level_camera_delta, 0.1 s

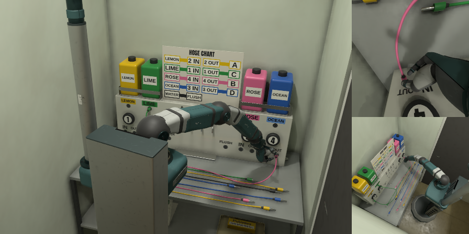R 529 993 1520, 85 30 42, -38 92 12, 10, tips 18 30 124, 15 66 126, 6 45 63. Base. Camera 1072, 0 45 89, 100 -1 0

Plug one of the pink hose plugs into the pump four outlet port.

R463493490507513511517t498487500i500510499m500499508 B500500500
